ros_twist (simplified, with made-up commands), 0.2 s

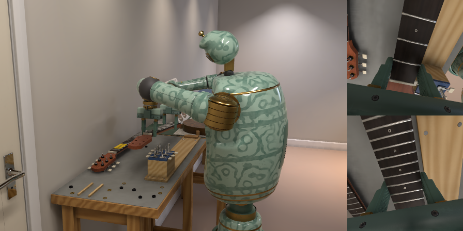R 435 -470 96, 1 9 -100, -100 2 0, 53. L 443 -136 144, 1 10 -100, -100 2 -1, 44. Base. Camera -90 1447 606, 25 -94 -22, -97 -26 1

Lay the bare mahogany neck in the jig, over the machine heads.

right_twist: {linear: {x: -0.166, y: 0.009, z: 0.045}, angular: {x: 0.07, y: 0.02, z: 0.00}}
right_gripper: {position: 0.043}
left_twist: {linear: {x: -0.168, y: -0.001, z: 0.073}, angular: {x: 0.05, y: 0.01, z: 0.00}}
left_gripper: {position: 0.033}
cmd_vel: {linear: {x: 0.000, y: 0.000}, angular: {z: 0.00}}
